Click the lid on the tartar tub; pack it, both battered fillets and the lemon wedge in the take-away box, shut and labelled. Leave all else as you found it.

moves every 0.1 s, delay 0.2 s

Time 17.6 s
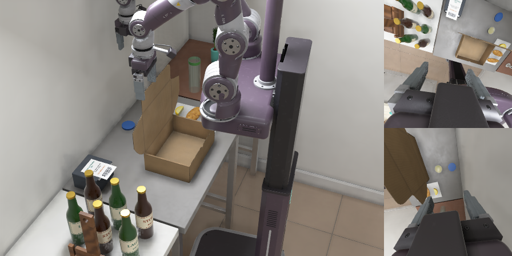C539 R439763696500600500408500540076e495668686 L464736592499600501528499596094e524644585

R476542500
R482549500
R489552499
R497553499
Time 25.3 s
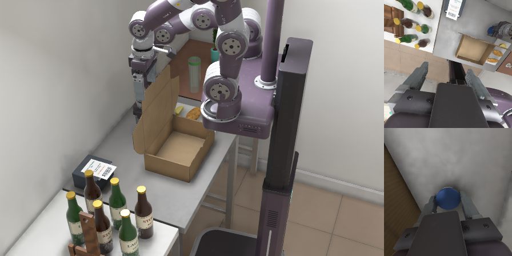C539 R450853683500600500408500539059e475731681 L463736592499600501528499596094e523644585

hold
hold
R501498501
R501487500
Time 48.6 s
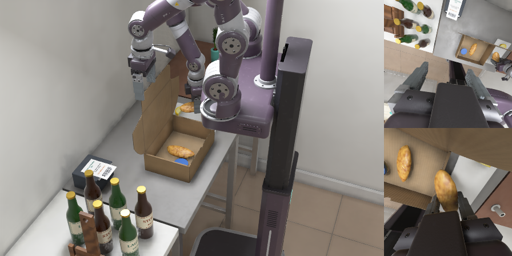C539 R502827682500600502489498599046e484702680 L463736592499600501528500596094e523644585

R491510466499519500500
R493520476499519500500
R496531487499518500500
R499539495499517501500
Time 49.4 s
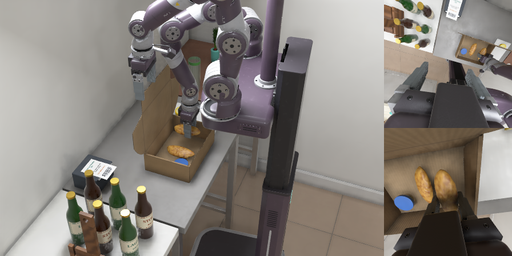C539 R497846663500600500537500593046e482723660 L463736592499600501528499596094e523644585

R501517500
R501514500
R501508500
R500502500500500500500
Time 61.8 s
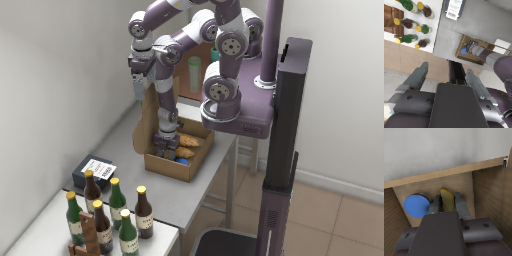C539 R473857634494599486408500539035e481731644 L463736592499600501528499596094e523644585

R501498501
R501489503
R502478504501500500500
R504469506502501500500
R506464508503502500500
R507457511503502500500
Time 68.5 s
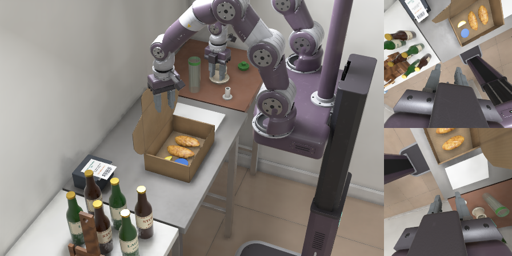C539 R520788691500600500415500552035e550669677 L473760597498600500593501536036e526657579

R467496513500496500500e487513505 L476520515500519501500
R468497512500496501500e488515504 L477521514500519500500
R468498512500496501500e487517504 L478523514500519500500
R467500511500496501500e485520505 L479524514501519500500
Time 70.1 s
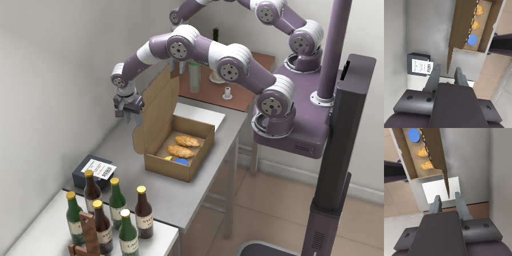C539 R484789702493599484408500539035e537690685 L447789615507598516592500461036e496691588

R500505499499500500486 L501505499500500500485
R500516496 L501516498
R500524494 L501524499
R500526494 L501525500
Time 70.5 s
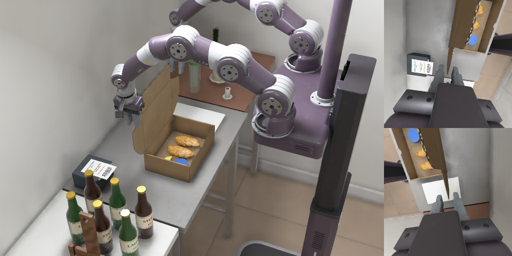C539 R484792701493598483408500539021e536693686 L447792615507598516592500461021e495693588

R499524495 L502524501
R500522495 L503521502
R501516496 L503515502
L502506501
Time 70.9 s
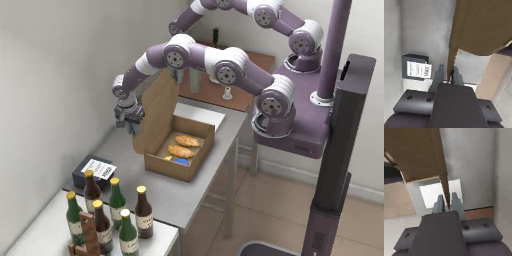C539 R483803699494598483408500539021e533700686 L447803616508598516592499461021e493701589

R501500499
hold
hold
hold
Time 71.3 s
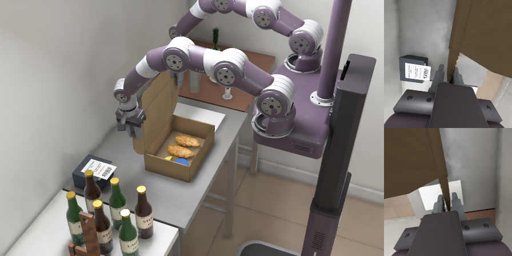C539 R483805699493598483408500539021e533701686 L447805616507598516592500461021e493702590

hold
hold
R502498499
hold
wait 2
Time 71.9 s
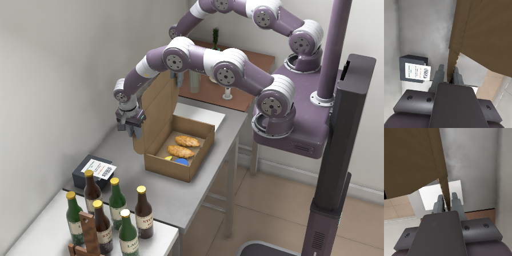C539 R483805699493598483408500539021e533701686 L447805616507598516592500461021e493702590

R501499500501500500497 L501499500500500500497
hold
R501499499500500500497 L501499500500500500497
hold
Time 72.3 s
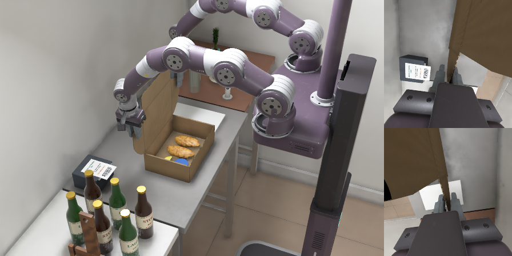C539 R483805699493599484408500539015e533701685 L447805616507598516592500461015e493702590

R501499500500501500497 L502499499500500500497
hold
R501499500500500500497 L501499499500500500497
hold
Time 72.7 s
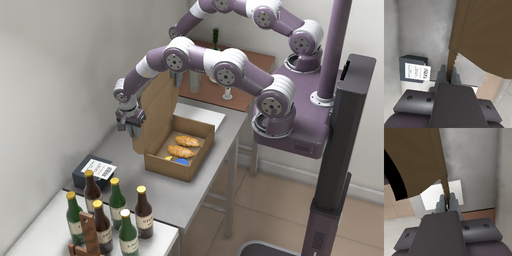C539 R483805699493598484408500539012e533701685 L447805616507598516592500461012e493702590

R501499499500500500497 L501499500500500501497
hold
L502499500500500500500
hold
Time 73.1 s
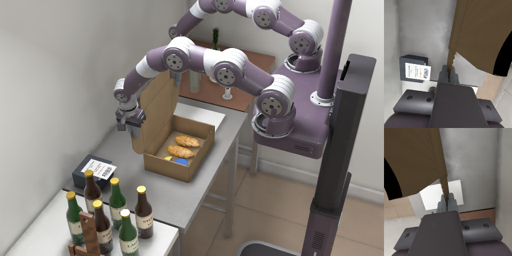C539 R483805699494598484408500539006e533701686 L447805616507598516592500461006e493702590

hold
R501499499500500500507 L502499500500500500507
hold
hold
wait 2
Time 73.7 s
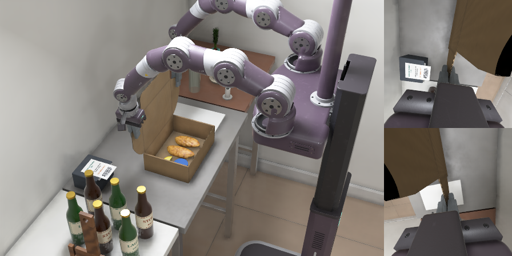C539 R483805699494598484408501539006e533701686 L447805616507598516592500461006e493702590

R503499498500504500500 L503499499500496500500
R505499497500509500500 L505499498500491500500
R507499496500515500500 L508499498500485500500
R508499495500519500500 L510499498500481500500
R509499494500521500500 L511499498499479500500
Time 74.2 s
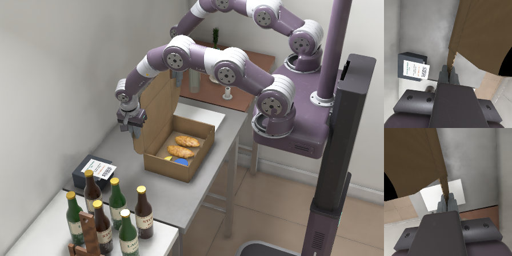C539 R484805698491598485414500550006e533699685 L449805616505598517596500473006e494700589

R508499493500521500500 L511499499499478500500
R508499493500521500500 L511499499499478500500
R507499492500521499500 L511499500500478500500
R507499492500521499500 L511499501500479500500
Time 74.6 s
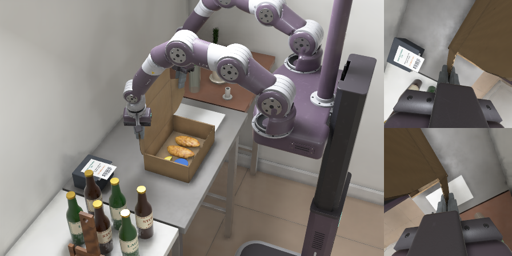C539 R487805696486598488433500574006e535695684 L453805615499598517600500504006e496695590

R506499492501521499500 L511499502500479499500
R505499491501521499500 L510499502500479499500
R505499491500521500500 L510499503499479500500
R504499491500521500500 L510499504499479500500
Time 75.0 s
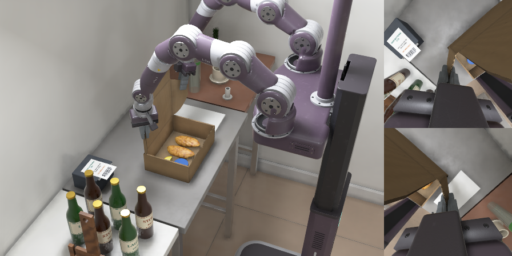C539 R489805692484598493459500591006e535691680 L457805616494598517594500535006e499692591

R503499490500521500500 L510499504500479500500
R503499490500521500500 L509499504500479500500
R503499490500520500500 L509500505500479500500
R503500490500520501500 L510500505501479501500
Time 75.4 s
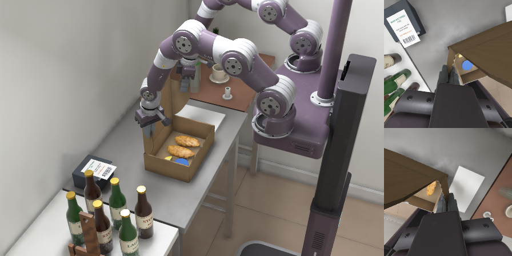C539 R490805688482598498490500599006e535689677 L460805618489598513578500563006e501689594

R503500490501519503500 L510501505502481502500
R505502491501512505500 L510502502502488504500
R507502495502504506500 L509502499502496506500
R508502497503500506500 L508503497503500506500
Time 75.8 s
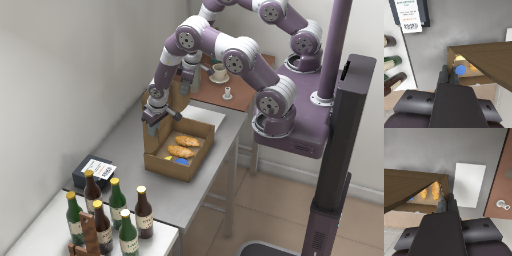C539 R491805685478597504515499599006e535687673 L463805620482598512559501581006e504688597

R509503498504498506500 L507503496503501507500
R511504498504498507500 L508504494503502508500
R513505497503497508500 L510505494504502508500
R514506496503497508500 L510506493504502508500
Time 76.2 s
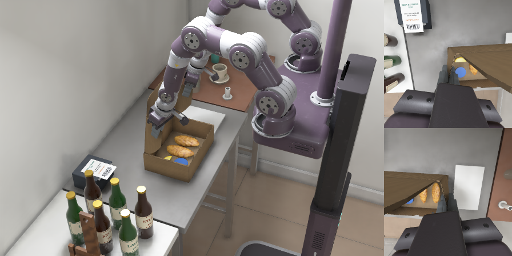C539 R494807684467594509513495599006e543691669 L466807619470594516560505580006e511690595

R513506494503503508500 L512507495505497507500
R510506491500512508500 L512507498506489505500
R507507490498518508500 L511507501507484504500
R505507490497520508500 L511507503507482503500
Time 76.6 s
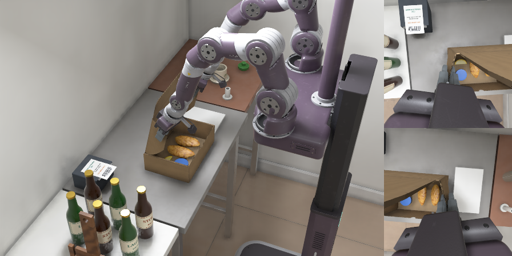C539 R498809681457589514520494598006e557699664 L470809618460589521555505584006e520695591

R507508491498517509500 L512509502508484504500
R508509491499514510500e501510490 L512510499508487507500
R510512492501509513500e494512492 L513513496508491510500
R512515493504504515500 L513516495508496513500
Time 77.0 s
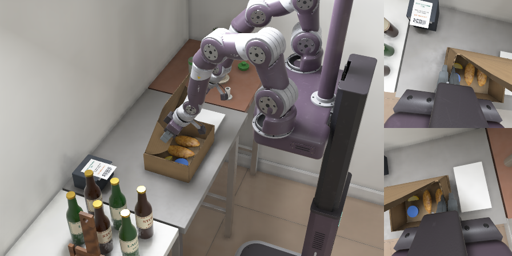C539 R500812677449583523543501590007e559702659 L474812619448583521535498594006e523698594

R513517494505501516507 L513518494508499515507
R513518495506501516500 L512518494508499516500
R512519495506500516500 L512520494507499515500
R511520496507500517500 L511520494507500516500
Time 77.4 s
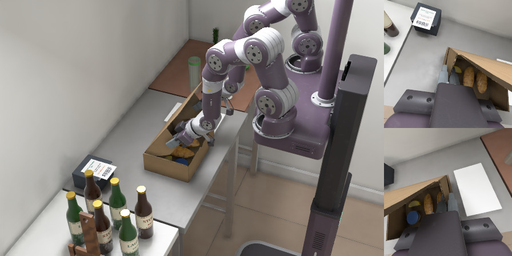C539 R504819675432567531545505589007e556712656 L479819618431567528533495594007e527712596

R510520496507500517500 L509521494508500516500
R510520497507500516500 L508521495508500516500
R508518498505500514500 L507518495506500513500
R506514498504500511500 L506515496504500510500
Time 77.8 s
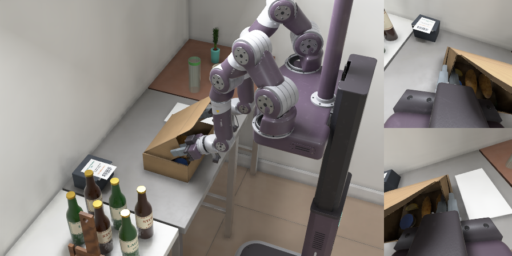C539 R507827673418545537544506590007e555733652 L482827616417544534534493594007e531732597

R505509499502500506500 L504509497503500506500
Re487509499 L503505497e495510507
hold
hold
